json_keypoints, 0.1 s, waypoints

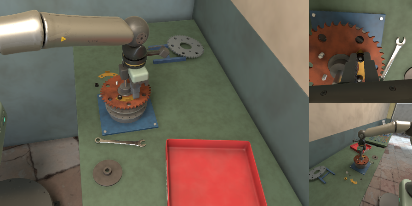R 601 -14 122, 0 0 -100, 14 -99 0, 11. Camera 487 -669 777, 18 66 -73, 97 -22 4
{"arm": {"points": [600.6, -14.3, 241.5, 598.8, 1.0, 121.5, 603.0, -29.7, 121.5]}}

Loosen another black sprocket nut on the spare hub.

{"arm": {"points": [599.6, -14.9, 241.4, 591.3, -9.4, 121.4, 608.7, -20.0, 121.4]}}
